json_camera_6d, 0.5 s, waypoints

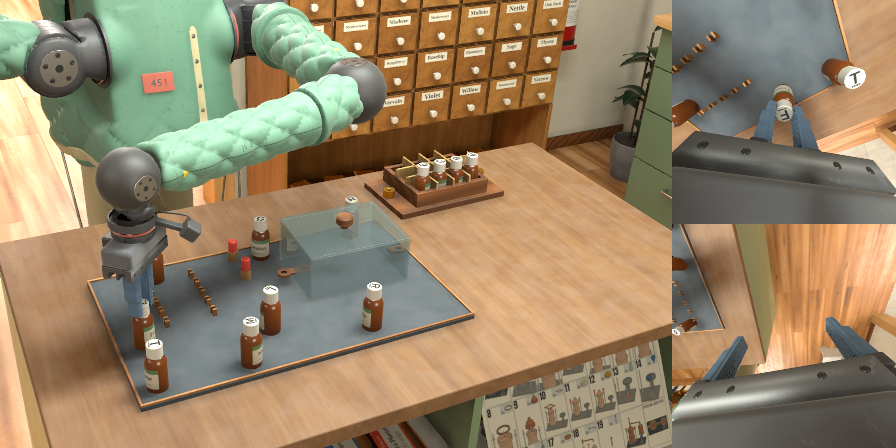R -597 -41 1190, -4 87 50, -83 25 -50, 110. L -294 119 1308, -3 87 49, -30 46 -84, 23. Base. Camera 861, 4 -87 -50
{"right": {"position": [-0.597, -0.041, 1.190], "rotation": [0.558, 0.432, -0.709, -0.829, 0.254, -0.498], "gripper": 0.110}, "left": {"position": [-0.294, 0.119, 1.308], "rotation": [0.954, 0.170, -0.246, -0.298, 0.461, -0.836], "gripper": 0.023}, "base": [0.000, 0.000, 0.000]}

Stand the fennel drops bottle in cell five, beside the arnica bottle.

{"right": {"position": [-0.597, -0.041, 1.191], "rotation": [0.558, 0.432, -0.708, -0.829, 0.253, -0.498], "gripper": 0.110}, "left": {"position": [-0.223, 0.002, 1.327], "rotation": [0.954, 0.170, -0.247, -0.298, 0.460, -0.836], "gripper": 0.000}, "base": [0.000, 0.000, 0.000]}
